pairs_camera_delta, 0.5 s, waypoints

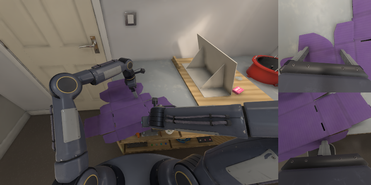R 66 167 569, -2 35 94, 100 -6 4, 0. L -25 -18 748, 24 63 73, 8 74 -67, 109. Base. Head -4 48. Camera 560, 0 -67 -74

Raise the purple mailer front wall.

R: position x=-6 y=-71 z=+13 rotation rx=+0.9 ry=-0.2 rz=+0.4 | L: position x=+0 y=+10 z=+5 rotation rx=-0.3 ry=+0.1 rz=+0.6 grip=+1 | base forward=+0 left=+0 turn_left=+0.0
